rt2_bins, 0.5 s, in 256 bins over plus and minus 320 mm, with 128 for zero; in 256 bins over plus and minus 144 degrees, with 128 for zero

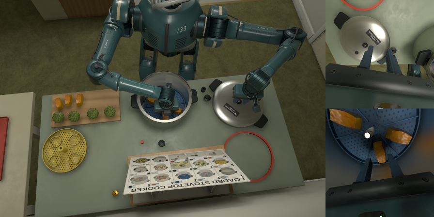R 411 36 884, 1 0 -100, -24 97 0, 38. L 359 361 1020, 0 -1 -100, 1 -100 1, 32. Base. Camera 777 60 1962, -34 -4 -94, -13 99 1

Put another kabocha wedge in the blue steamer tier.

0 128 121 170 128 128 125 157 128 128 128 128 128 128 182 128 128 128
